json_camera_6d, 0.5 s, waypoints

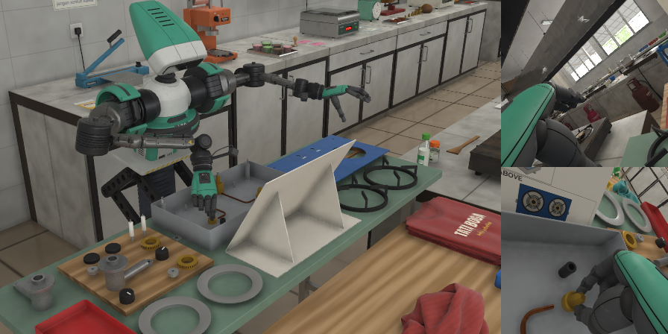R -123 147 1755, 0 92 40, 16 39 -91, 2, tips 12 34 123, 18 58 125, 6 45 62, -10 43 56, -22 42 51. L 391 -215 2125, 69 72 11, -68 58 45, 96, tips 15 12 123, 21 -106 124, 4 -106 125, -13 -107 122, -28 -104 102. Base. Camera 872, 0 -92 -40
{"right": {"position": [-0.123, 0.147, 1.755], "rotation": [0.987, -0.067, 0.149, 0.163, 0.391, -0.906], "gripper": 0.002, "thumb": [0.012, 0.034, 0.123], "index": [0.018, 0.058, 0.125], "middle": [0.006, 0.045, 0.062], "ring": [-0.010, 0.043, 0.056], "little": [-0.022, 0.042, 0.051]}, "left": {"position": [0.391, -0.215, 2.125], "rotation": [-0.263, 0.382, -0.886, -0.677, 0.581, 0.451], "gripper": 0.096, "thumb": [0.015, 0.012, 0.123], "index": [0.021, -0.106, 0.124], "middle": [0.004, -0.106, 0.125], "ring": [-0.013, -0.107, 0.122], "little": [-0.028, -0.104, 0.102]}, "base": [0.000, 0.000, 0.000]}

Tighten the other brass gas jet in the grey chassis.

{"right": {"position": [-0.120, 0.146, 1.757], "rotation": [0.986, -0.068, 0.154, 0.169, 0.390, -0.905], "gripper": 0.012, "thumb": [0.012, 0.027, 0.124], "index": [0.015, 0.066, 0.125], "middle": [0.006, 0.045, 0.063], "ring": [-0.010, 0.043, 0.056], "little": [-0.022, 0.042, 0.053]}, "left": {"position": [0.393, -0.214, 2.125], "rotation": [-0.263, 0.381, -0.886, -0.678, 0.580, 0.451], "gripper": 0.096, "thumb": [0.015, 0.012, 0.123], "index": [0.021, -0.106, 0.124], "middle": [0.004, -0.106, 0.125], "ring": [-0.013, -0.107, 0.122], "little": [-0.028, -0.104, 0.102]}, "base": [0.000, 0.000, 0.001]}
